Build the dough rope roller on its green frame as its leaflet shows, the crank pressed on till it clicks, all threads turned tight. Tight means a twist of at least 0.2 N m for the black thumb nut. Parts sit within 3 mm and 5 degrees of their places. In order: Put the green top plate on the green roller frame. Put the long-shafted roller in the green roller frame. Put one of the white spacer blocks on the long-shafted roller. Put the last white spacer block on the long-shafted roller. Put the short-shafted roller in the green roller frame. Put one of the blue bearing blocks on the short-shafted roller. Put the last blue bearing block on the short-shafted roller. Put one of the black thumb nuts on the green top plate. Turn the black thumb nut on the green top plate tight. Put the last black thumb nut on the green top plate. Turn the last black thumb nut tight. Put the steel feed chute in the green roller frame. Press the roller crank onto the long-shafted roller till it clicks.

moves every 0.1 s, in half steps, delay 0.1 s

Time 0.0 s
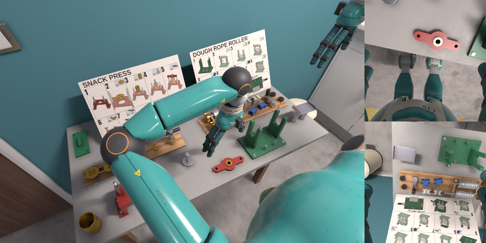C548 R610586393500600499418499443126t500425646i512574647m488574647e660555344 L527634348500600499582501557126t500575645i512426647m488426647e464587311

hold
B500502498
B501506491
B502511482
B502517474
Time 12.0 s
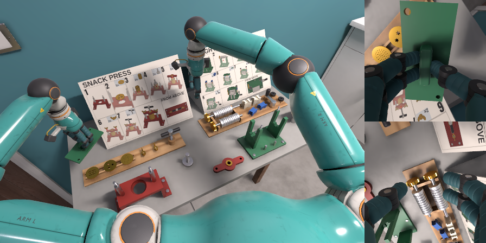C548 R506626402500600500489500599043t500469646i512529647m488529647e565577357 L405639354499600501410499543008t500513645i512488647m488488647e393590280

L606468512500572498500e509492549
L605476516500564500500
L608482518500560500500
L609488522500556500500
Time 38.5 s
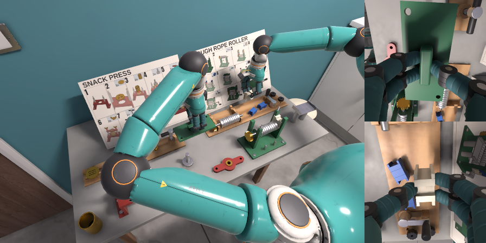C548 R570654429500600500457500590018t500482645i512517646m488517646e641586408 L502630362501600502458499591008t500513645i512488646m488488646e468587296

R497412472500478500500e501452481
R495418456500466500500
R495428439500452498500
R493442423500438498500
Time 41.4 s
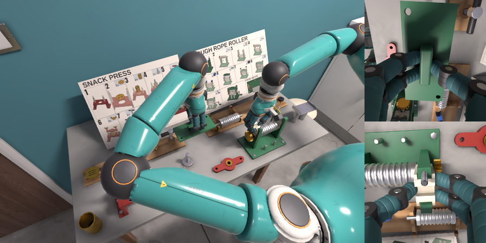C548 R562650374500600499409500458018t500482645i512517646m488517646e630582405 L502630362501600502458499591008t500513645i512488646m488488646e468587296

R500512500
hold
hold
Rt500511496i500491497m500491497
Rt500504499i500497499m500497499
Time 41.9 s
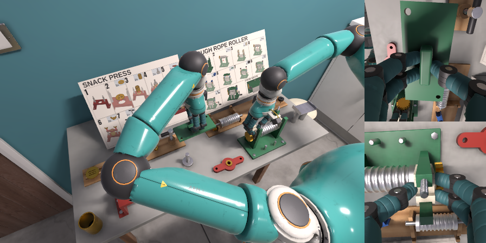C548 R562653374500600499409500458018t500482645i512517646m488517646e630583405 L502630362501600502458499591008t500513645i512488646m488488646e468588296

Rt500499500i500501500m500501500
Rt500498500i500502500m500502500
Rt500497500i500503500m500503500
Rt500496500i500504500m500504500
Rt500488500i500511500m500511500
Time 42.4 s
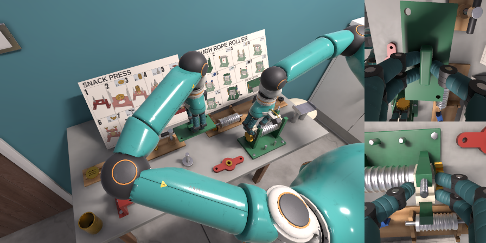C548 R562653374500600499409500458023t500479645i512519646m488519646e630583405 L502630362501600502458499591008t500513645i512488646m488488646e468588296

Rt500490500i500511500m500511500
hold
hold
R500494500
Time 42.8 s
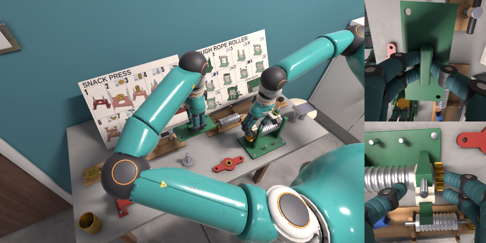C548 R562653374500600499409500458044t500469645i512530646m488530646e630583405 L502630362501600502458499591008t500513645i512488646m488488646e468588296

R500468500
R500438502500502500500
R499420502500506500500
R494414508500514500500e506458482
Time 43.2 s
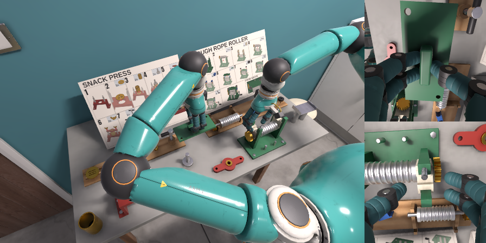C548 R562644374500600499409499459045t500468645i512531646m488531646e631580404 L502630362501600502458499591008t500513645i512488646m488488646e468588296

R483428523500538498500e501460481
R473450538500564498500e494472483
R469476547500576500500e486484487
R469494549500576500500e483490490
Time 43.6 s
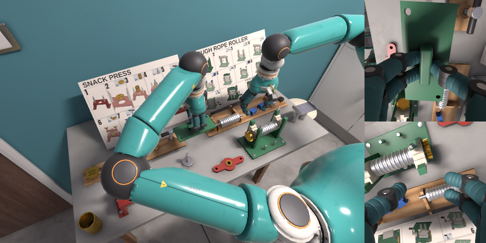C548 R558630380500600499400500493045t500468645i512531646m488531646e631572400 L502630362501600502458499591008t500513645i512488646m488488646e468587296

R467500548500578500500e481494490
R467502548500578500500e475498490
R467508548502578500500e475500490
R467518548502576500500e473506492
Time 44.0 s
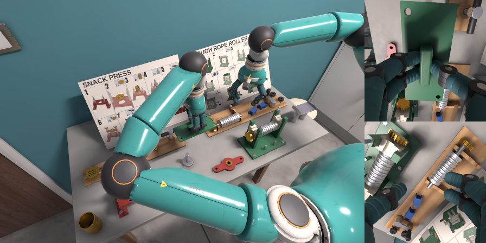C548 R551630391500600499413501550045t500468645i512531646m488531646e626571398 L502630362501600502458499591008t500513645i512488646m488488646e468588296

R470542545500572502500e473516499
R474568542500566500500e472528503
R481582530502548500500e479534507
R488586518502528501500e482536511
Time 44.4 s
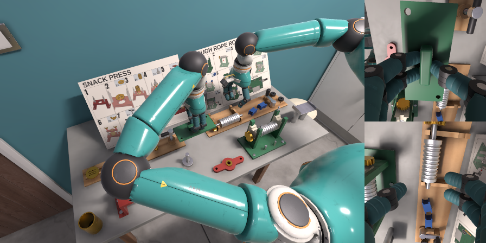C548 R545642401501600499450501586045t500468645i512531646m488531646e620574397 L502630362501600502458499591008t500513645i512488646m488488646e468588296

R494582508500512502500e488534511
R499568502500504502500
R500538500
R500512500500500500500
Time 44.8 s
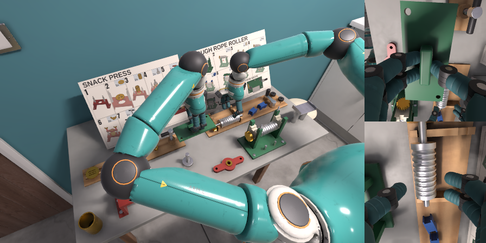C548 R544658402500600500458500591045t500468645i512531646m488531646e617583400 L502630362501600502458499591008t500513645i512488646m488488646e468587296

hold
hold
R500520500
R502542500
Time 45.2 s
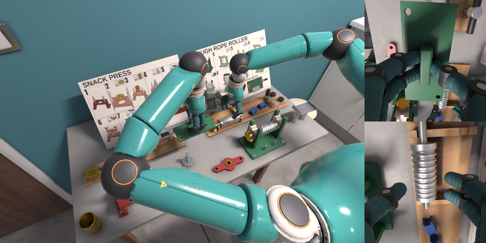C548 R544658402500600500458500591045t500468645i512531646m488531646e617583400 L502630362501600502458499591008t500513645i512488646m488488646e468587296

R502552500
R500546500
R500540500
R500530500
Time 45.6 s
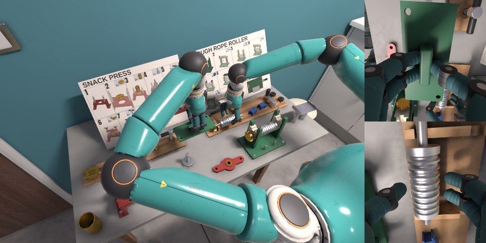C548 R544669402500600500458500591045t500468645i512531646m488531646e616588401 L502630362501600502458499591008t500513645i512488646m488488646e468587296

R500516500
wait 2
Rt500504500i500496500m500496500
hold
Rt500504500i500496500m500496500
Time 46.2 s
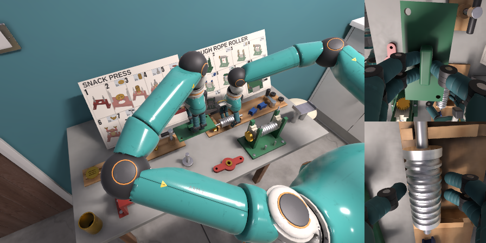C548 R544672402500600500458500591044t500469645i512531646m488531646e615590402 L502630362501600502458499591008t500513645i512488646m488488646e468587296

Rt500504500i500496500m500496500
Rt500504500i500496500m500496500
R500500500t500499500i500496500m500496500
Rt500505498
Rt500519493i500487496m500487496
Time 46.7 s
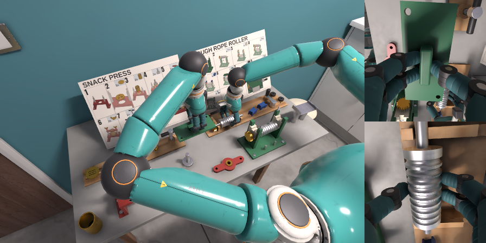C548 R544672402500600500458500591036t500473646i512526647m488526647e615590402 L502630362501600502458499591008t500513645i512488646m488488646e468587296

Rt500531487i500479492m500479492
Rt500533485i500475490m500475490
R500494500i500475490m500475490
R500468500t500532485e502476493
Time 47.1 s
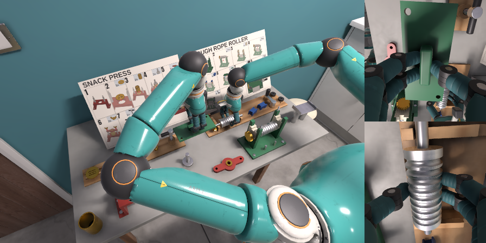C548 R544672402500600500458500591032t500475644i512524646m488524646e615590402 L502630362501600502458499591008t500513645i512488646m488488646e468587296

R500436500
R501414498
R505404497
R509400494
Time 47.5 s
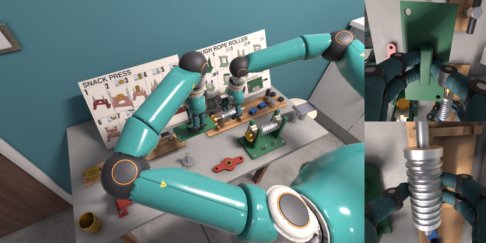C548 R544658402500600500458500591032t500475644i512524646m488524646e617584400 L502630362501600502458499591008t500513645i512488646m488488646e468588296

R516402490e523448486
R530408480e534446487
R544416470e547448490
R563436457e565454496
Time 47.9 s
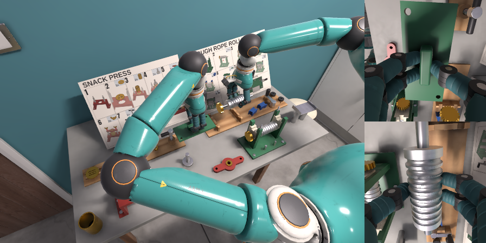C548 R549638399500600500458500591032t500475644i512524646m488524646e622573398 L502630362501600502458499591008t500513645i512488646m488488646e468587296

R577458447500500502500e576462499
R587478443e585470501
R588494440498500500500e581478500
R577512447e565490502
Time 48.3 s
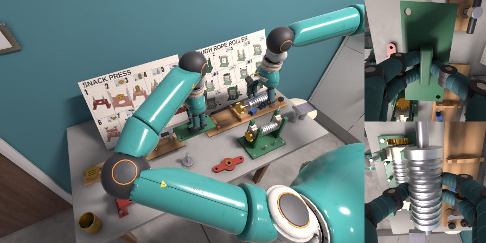C548 R566630387498600501458499591032t500475644i512524646m488524646e639565397 L502630362501600502458499591008t500513645i512488646m488488646e468588296

R558528460e547502505
R532538479e522508507
R511538493e502512508
R500522500e497506505
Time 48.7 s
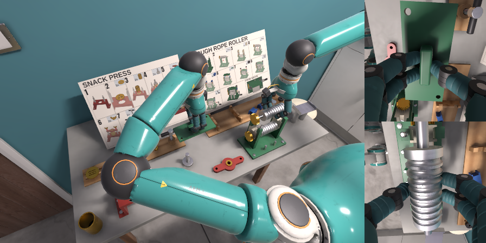C548 R576637380499600500458500591032t500475644i512524646m488524646e649564398 L502630362501600502458499591008t500513645i512488646m488488646e468588296

hold
hold
hold
R502506500499500502500
R501514498
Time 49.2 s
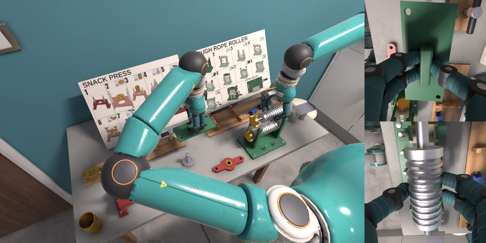C548 R576639380499600500458500591032t500475644i512524646m488524646e648565398 L502630362501600502458499591008t500513645i512488646m488488646e468587296

R502522500499500502500
R500530500
R500536500
R500538498
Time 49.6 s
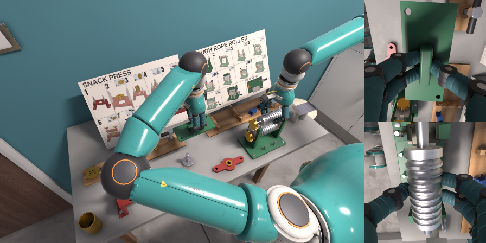C548 R576644380497600499458500591032t500475644i512524646m488524646e648567400 L502630362501600502458499591008t500513645i512488646m488488646e468587296

R501532498
R500520500
R500508500
hold
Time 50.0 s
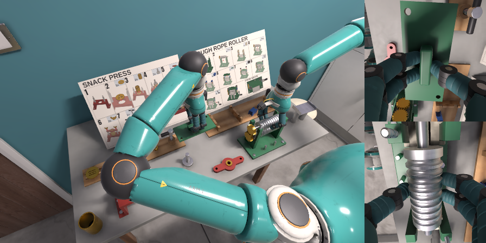C548 R576651380497600499458500591032t500475644i512524646m488524646e646571402 L502630362501600502458499591008t500513645i512488646m488488646e468587296

hold
R500498500
R500500500t500524490i500480493m500480493
Rt500508497i500493498m500493498
Rt500499500i500501500m500501500
Rt500498500i500502500m500502500
Rt500497500i500503500m500503500
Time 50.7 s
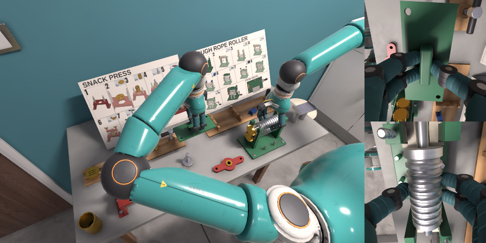C548 R576652380497600499458500591035t500473645i512526646m488526646e646571402 L502630362501600502458499591008t500513645i512488646m488488646e468587296

hold
hold
Ri500502500m500502500
R500496500t500499500
R502472500t500498500
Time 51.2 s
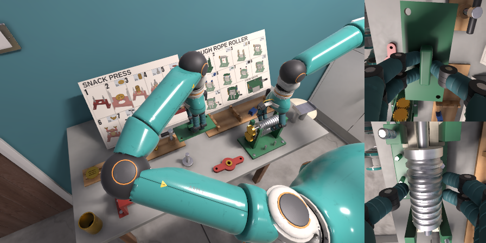C548 R576652380497600499458500591040t500471645i512528646m488528646e646571402 L502630362501600502458499591008t500513645i512488646m488488646e468587296

R500444502t500498501e515474486
R500424506500498500500e518468481
R500420516500494500500
R499434544501488498500
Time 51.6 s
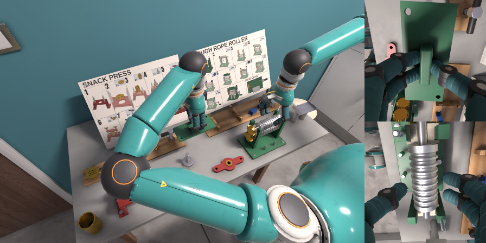C548 R576641380497600499457500590043t500469645i512529646m488529646e649566399 L502630362501600502458499591008t500513645i512488646m488488646e468587296

R498452573501482498500
R497476592501478498500
R496496598501476498500e499520513
R496516596501476498500
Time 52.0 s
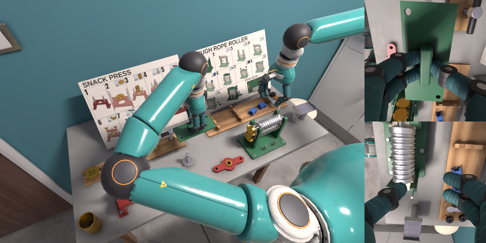C548 R576630395498600499446500584043t500469646i512529646m488529646e652567400 L502630362501600502458499591008t500513645i512488646m488488646e468588296

R496534588503478497500
R497556571504482499500
R499572552502486500500
R498580533502490500500e492536517
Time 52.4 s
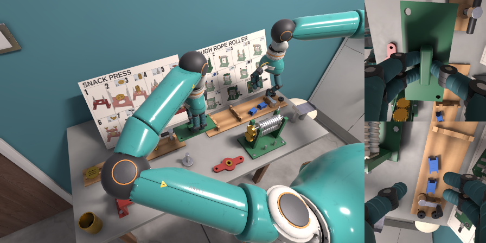C548 R575637413500600499433500574043t500469646i512529646m488529646e650574404 L502630362501600502458499591008t500513645i512488646m488488646e468587296

R499582519e493528512
R498574509
R499562502
R500536500
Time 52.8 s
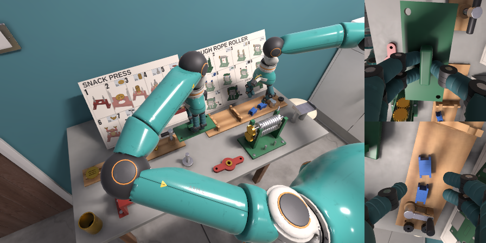C548 R575655419500600500430500571043t500469646i512529646m488529646e648582407 L502630362501600502458499591008t500513645i512488646m488488646e468587296

hold
hold
hold
hold
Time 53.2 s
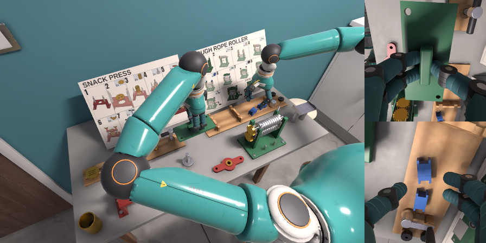C548 R575659419500600500430500571043t500469646i512529646m488529646e648584408 L502630362501600502458499591008t500513645i512488646m488488646e468587296

R502522500t500504500i500496500m500496500
R502544500498502500500t500505499i500497500m500497500
R502550500t500515496i500489498m500489498
R500546500t500502500i500499500m500499500
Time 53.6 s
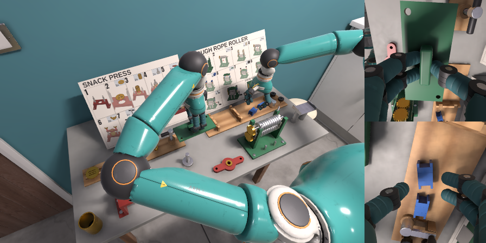C548 R576665419500600499431500572037t500473645i512527646m488527646e648586409 L502630362501600502458499591008t500513645i512488646m488488646e468587296

R500540500t500512497i500490498m500490498
R500532500t500495502i500502501m500502501e490510502
R500516500i500502501m500502501
hold
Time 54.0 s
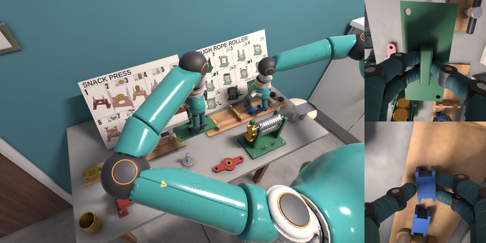C548 R576673418500600499431501572025t500479644i512521646m488521645e646590410 L502630362501600502458499591008t500513645i512488646m488488646e468587296

R500500500
hold
Rt500504500i500496500m500496500
Rt500505500i500495500
Rm500495500
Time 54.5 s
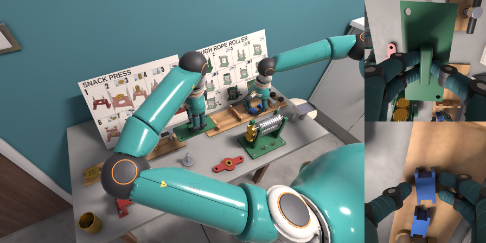C548 R576673419500600499431500572030t500476645i512523647m488523646e646590410 L502630362501600502458499591008t500513645i512488646m488488646e468587296

Rt500505500i500495500m500495500
Rt500505500i500495500m500496500
Rt500505500i500495500m500495500
Rt500501500i500499500m500499500
Rt500505498i500496499m500496499
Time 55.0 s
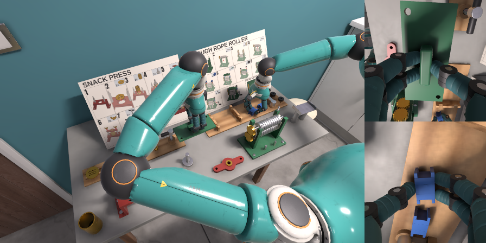C548 R575673418500600499431500572020t500481646i512518647m488518647e646590410 L502630362501600502458499591008t500513645i512488646m488488646e468587296

Rt500510496i500492497m500493497
Rt500513494i500490496m500490496
R500496500t500512495
R500470500t500513495i500490496m500490497
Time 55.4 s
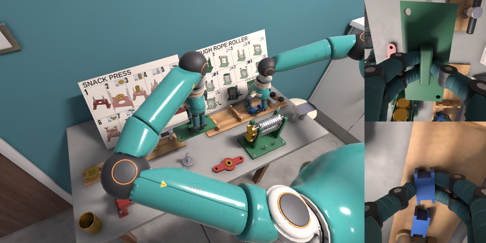C548 R576673418500600499431500572018t500482645i512517646m488517646e646590410 L502630362501600502458499591008t500513645i512488646m488488646e468587296

R500440500
R500420498
R500414494500498500500e507458486
R497410488500492500500
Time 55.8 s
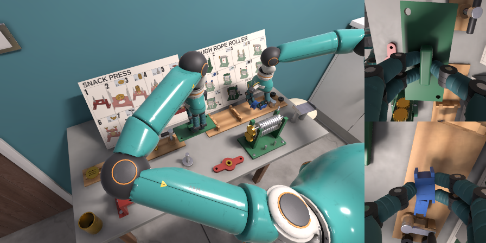C548 R575660418500600499431500572018t500482645i512517646m488517646e648586408 L502630362501600502458499591008t500513645i512488646m488488646e468587296

R496410483500486500500
R493414471500476500500
R489420455500464498500
R484432436500450498500e483466484
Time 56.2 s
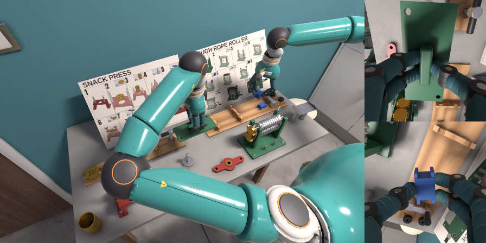C548 R574640413499600500421500561018t500482645i512517646m488517646e649577405 L502630362501600502458499591008t500513645i512488646m488488646e468587296

R477448419500438500500e479468483
R475470409500428500500
R476490407500426498500
R474496406500426498500
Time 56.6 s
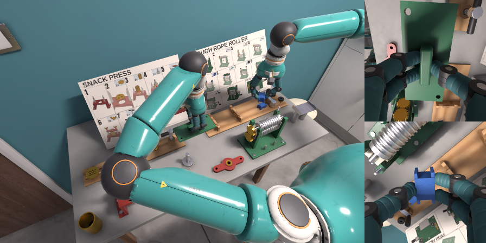C548 R569631395500600500401500517018t500482645i512517646m488517646e645572402 L502630362501600502458499591008t500513645i512488646m488488646e468588296

R474502407500426500500e454496491
R477514419498436500500e459500492
R482526437498450500500
R491536463500470500500
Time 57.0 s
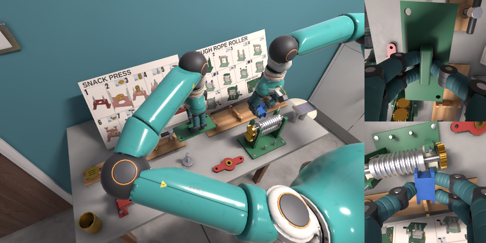C548 R563634375501600499407500462018t500482645i512517646m488517646e633572400 L502630362501600502458499591008t500513645i512488646m488488646e468588296

R497538488
R500526500
R500508502498500500500
R500500500
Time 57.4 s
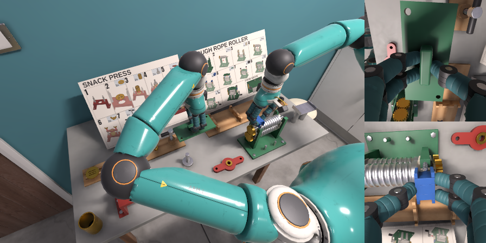C548 R563639374501600500409501458018t500482645i512517646m488517646e632574401 L502630362501600502458499591008t500513645i512488646m488488646e468588296

hold
hold
R500506500500502502500
R500512500
R500516498500500502500
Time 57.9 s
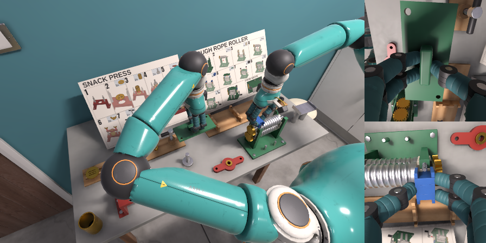C548 R562640374500600499409500458018t500482645i512517646m488517646e632575402 L502630362501600502458499591008t500513645i512488646m488488646e468588296

R500516498
R500516500
R500514500
R500508500
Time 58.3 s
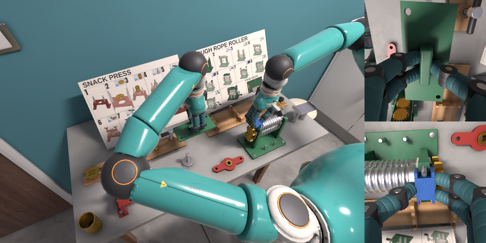C548 R562644374499600499409499458018t500482645i512517646m488517646e632577403 L502630362501600502458499591008t500513645i512488646m488488646e468588296

Lt500475487i500520490m500520490
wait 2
Rt500506498i500495498m500495498
Rt500499500i500499500m500499500
Rt500498500i500501500m500502500
Rt500497500i500503500m500503500
Rt500497500i500504500m500504500
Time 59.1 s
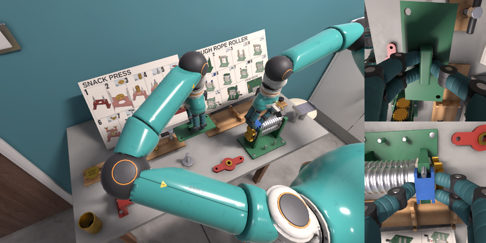C548 R562644374499600499409499458021t500480645i512518647m488519647e632577403 L502630362501600502458499591008t500513645i512488646m488488646e468588296

Rt500494500i500506500m500506500
Rt500493500
Rt500493501
Rt500495501
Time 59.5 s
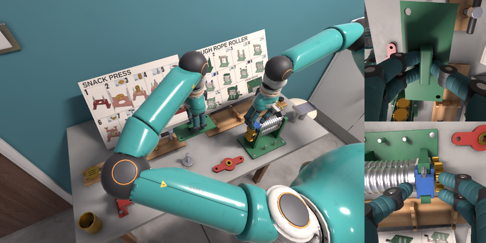C548 R562644374499600499409499458032t500475645i512524647m488524647e632577403 L502630362501600502458499591008t500513645i512488646m488488646e468588296

Rt500496501
R500486500
R500458502
R508438515500512500500t500501500e520468489
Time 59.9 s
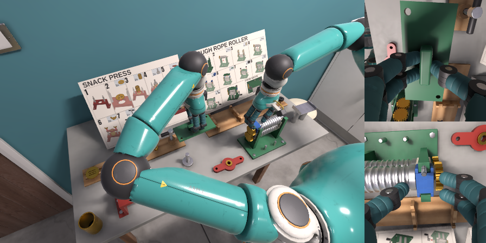C548 R562641374499600499409499458037t500471646i512525647m488525647e632577402 L502630362501600502458499591008t500513645i512488646m488488646e468588296

R520436538500530500500t500503500e537468493
R530454562500550500500e551480499
R537480581500564500500e557492504
R542496592500572498500e557500506
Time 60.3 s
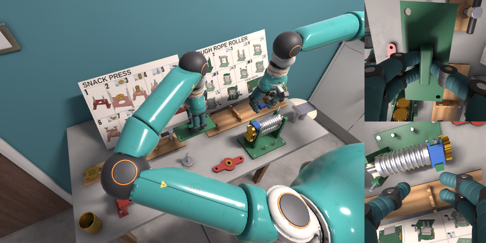C548 R567630384499600500401499485034t500473646i512525647m488525647e639571401 L502630362501600502458499591008t500513645i512488646m488488646e468587296

R543500594500574500500e555504506
R542502592500574500500e549508506
R542504592500572500500e542504502
R542514590500570500500
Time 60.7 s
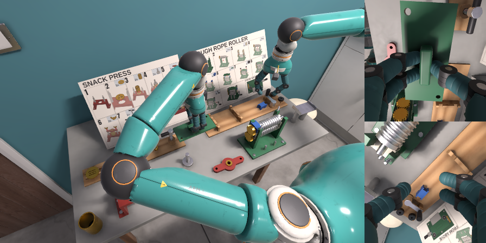C548 R578630407499600499411500546034t500474646i512525647m488525647e653572402 L502630362501600502458499591008t500513645i512488646m488488646e468587296

R540526585500568500500
R536544575500560498500
R528560561500548498500
R520572546502534500500
